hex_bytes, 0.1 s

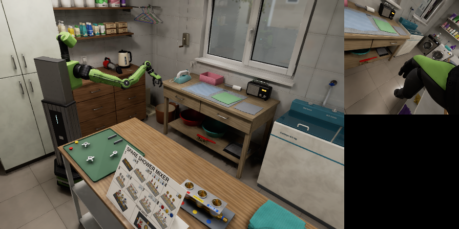R -119 788 2081, 0 100 0, 95 0 -31, 42, tips 15 18 125, 24 75 125, 6 76 125, -10 40 66. Base. Camera 1775, 2 47 88, 100 -3 0

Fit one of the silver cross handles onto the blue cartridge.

7FE8047FF8008008009018008008008008008008008008008008008007A480274B
